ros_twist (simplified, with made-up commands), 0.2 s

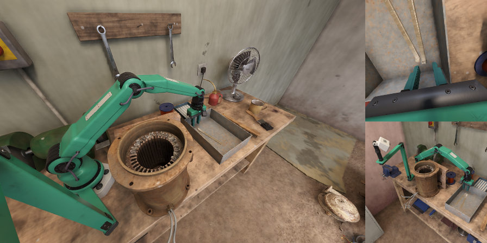R 569 -195 72, 0 0 -100, -94 34 0, 32. Camera 48 -471 594, 61 44 -66, 59 -81 0

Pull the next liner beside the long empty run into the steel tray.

twist: {linear: {x: 0.000, y: 0.000, z: 0.183}, angular: {x: 0.00, y: 0.00, z: 0.00}}
gripper: {position: 0.032}
